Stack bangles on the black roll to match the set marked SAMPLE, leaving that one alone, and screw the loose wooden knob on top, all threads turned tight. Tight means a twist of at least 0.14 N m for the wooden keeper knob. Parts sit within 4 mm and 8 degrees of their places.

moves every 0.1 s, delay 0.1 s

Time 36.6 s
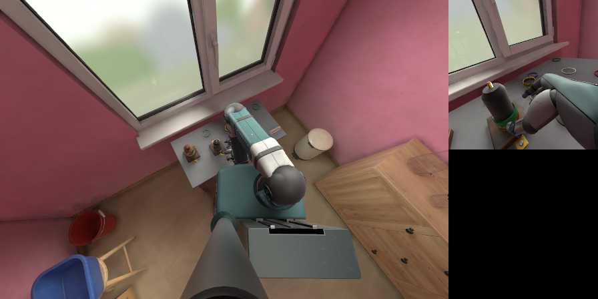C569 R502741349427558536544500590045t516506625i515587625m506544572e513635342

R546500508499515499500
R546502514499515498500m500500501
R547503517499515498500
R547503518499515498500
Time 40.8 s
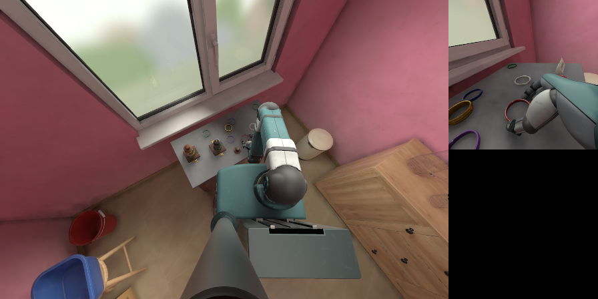C569 R542754371450562560576500564038t516509624i516580625m506544568e549639347

R495471498500498500500
R488463496500497500500
R478462493500494500500
R469464490500491500500
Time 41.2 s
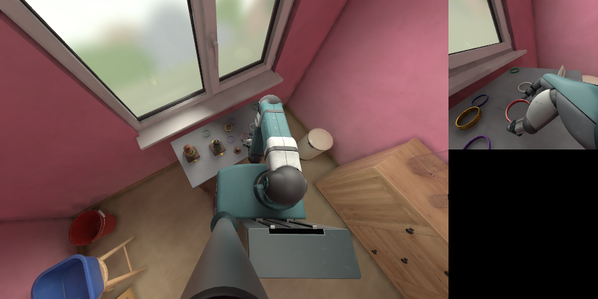C569 R540743370449563558575500566038t515509624i515580625m506544571e548629350

R464467488500490500500
R462469487500489500500
R459473487500488501500
R458476487501487501500
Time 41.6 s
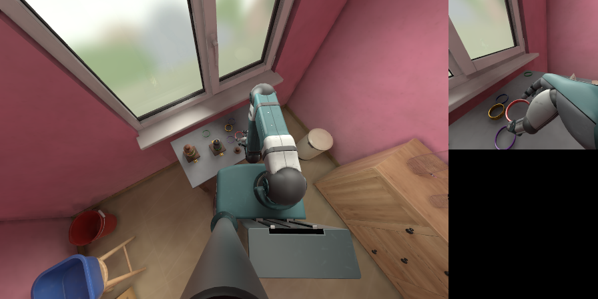C569 R528730366442563552567500574038t515509624i515580625m506544571e537617351

R457480486501487500500
R457484486500487500500
R456489486500487501500
R456494486500487501500
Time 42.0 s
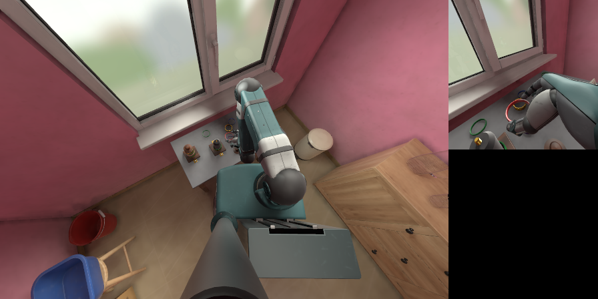C569 R509720359433563539550500586038t515509624i515580625m506544571e521609348

R460500487500488500500
R466507489500490500500
R479512493500494500500
R492514497
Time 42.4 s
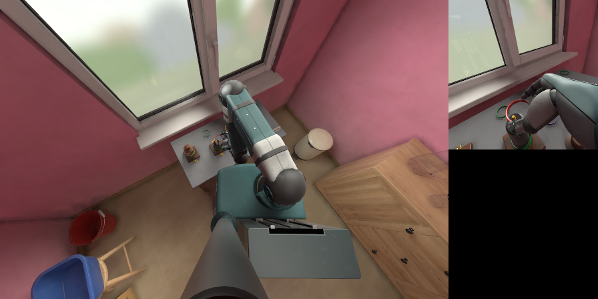C569 R493720354427563527535500594038t515509624i515580625m506544571e508608343

R498511499
R500507499
R500503499500500500500
hold
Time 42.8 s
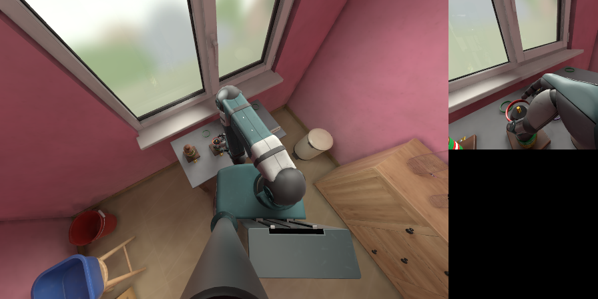C569 R490724353427563526533500594038t515509624i515580625m506544571e506612342

hold
hold
hold
R501505501
R501511501t501502500
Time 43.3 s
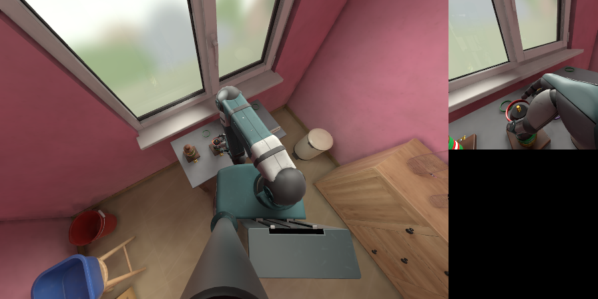C569 R490725353427563526533500594038t515509624i515580625m506544571e506613342

R501517501
R501521500
R500524500i500499500m500500501
R500525500
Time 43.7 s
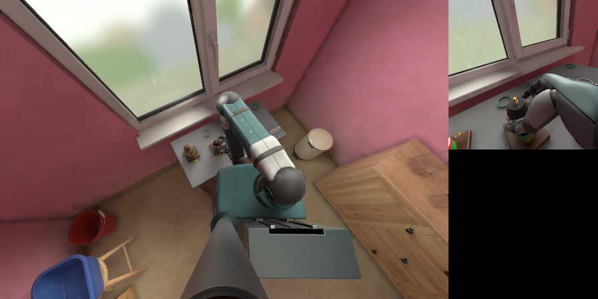C569 R490732353427563526533500594038t516509624i515580625m506544571e506619342

R501523501
R501519501
R501511500t500501500
hold
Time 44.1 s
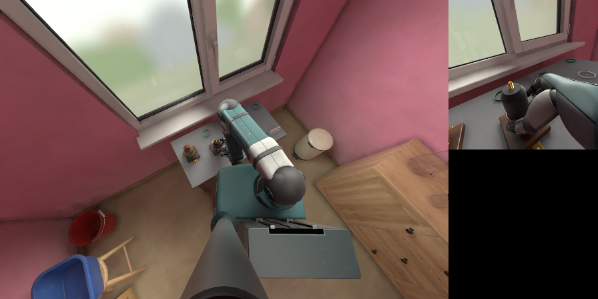C569 R490741353427563526533500594038t516509624i515580625m506544572e507628341

hold
hold
R503499499500501500500i500499500
R507498498t500501500i500501500
R515496495500503500500t500498500i500502500
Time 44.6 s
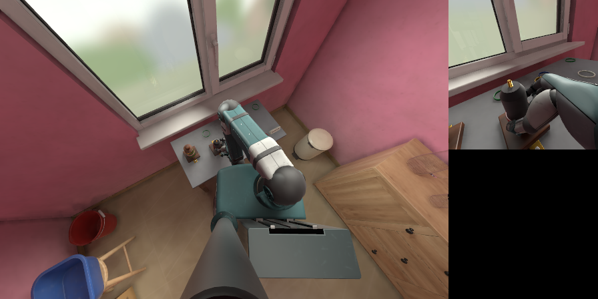C569 R491742353427563526533500594038t516509624i515580625m506544572e507629341

R524494492500506500500t500495500i500505500
R535494493500509501500i500509500m500500501
R541495497500512501500t499496500m500500502
R544497507500514500500
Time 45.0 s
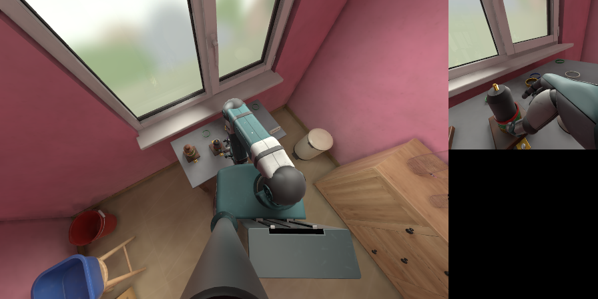C569 R498740351428563530539500592042t516507624i515583626m506544572e513630344

R545500517501515500500
R544503524501515500500
R543504527500515501500
R543504528500514501500
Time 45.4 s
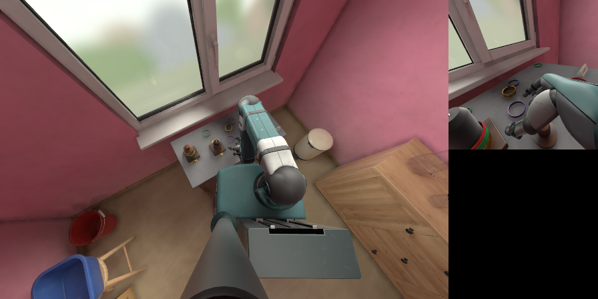C569 R519739357437562546559500581048t515504624i515590626m506544574e530631348

R544504528501514500500
R544503529501513500500
R544503529500512500500
R544504529500511500500
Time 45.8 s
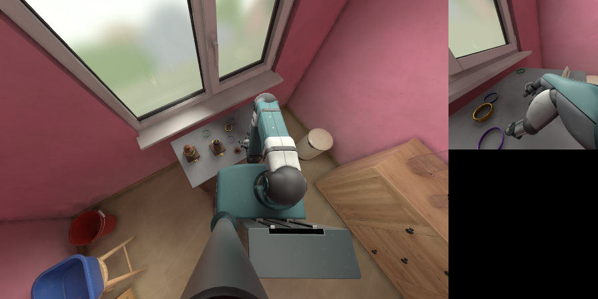C569 R534741367445561557572500569048t515504624i515590626m506544574e545629350

R544504528501511500500
R541503526501510500500
R536503523500508500500
R528502517500506500500
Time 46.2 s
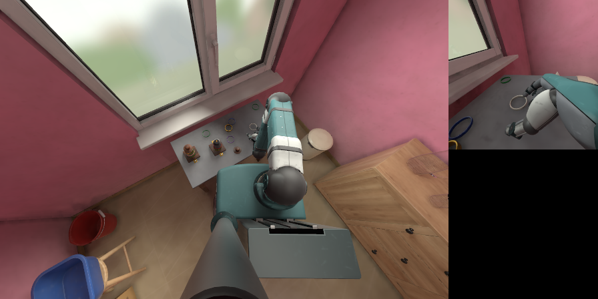C569 R554742381456560567583500555048t515504624i515590626m506544574e558628349

R519501511500504500500
R512500506
R508500503500501499500
hold
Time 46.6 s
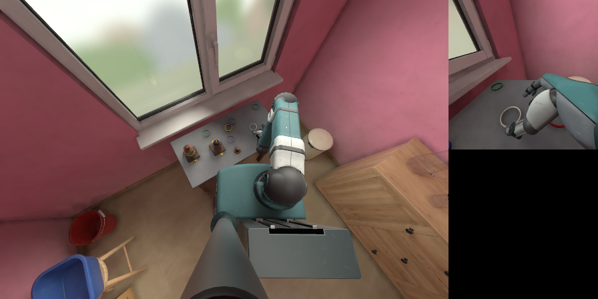C569 R563743387460560569587500550048t515504624i515590626m506544574e563627348

R501500501500500500500
R500500500
hold
hold
R496505507500499500500
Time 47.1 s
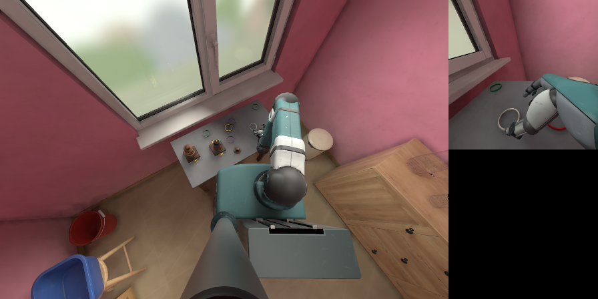C569 R564743387460560569587500550048t515504624i515590626m506544574e564627348

R492511514500498500500
R489516517500497500500
R489519516500497500500
R492520511500498500500
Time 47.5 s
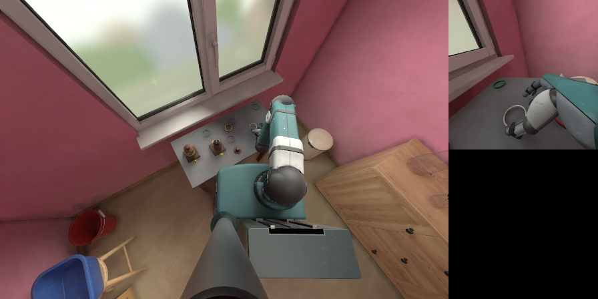C569 R560748393458560568585500553048t515504624i515590626m506544574e561631348

R497517506500499500500
R499510502
R500504500
hold
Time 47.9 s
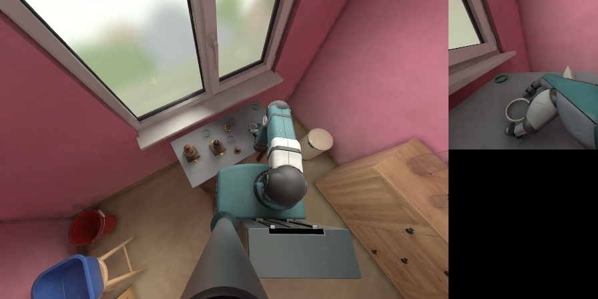C569 R559754395457560568584500554048t516504624i515590626m506544574e559637346

Rt499501500
Rt499505500i500496500
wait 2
Rt498504500i499495500
Rt499506500i500493500m500500499
Rt499514500i500486500m500500497
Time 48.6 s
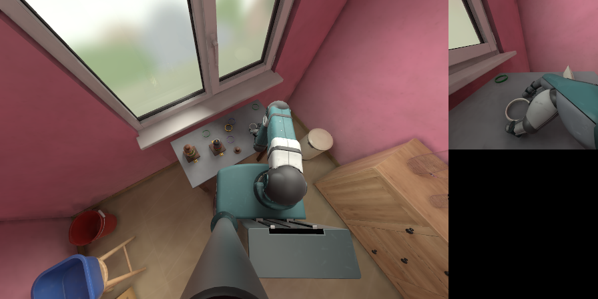C569 R559754395457560568584500554044t517507624i516588625m506544574e559637346

Rt500520498i501481498
Rt499516498m500500497
Rt499508499i500492499m500500497
Rt498498500i499500500m500500497
Ri499501500m500500497
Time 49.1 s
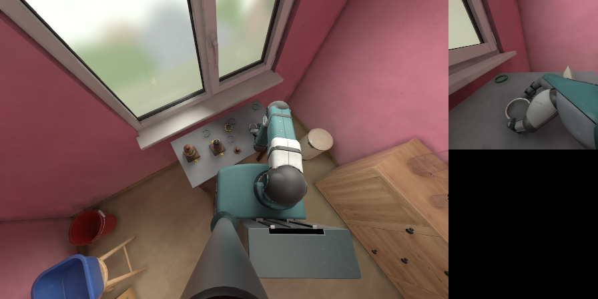C569 R559754395457560568584500554034t517513624i516581625m506544570e559637346

R500499500i499500500m500499500
R500492500t498501500m500500502
R499482499t499502500i500498500m500500503
R493470495500499500500i500498500
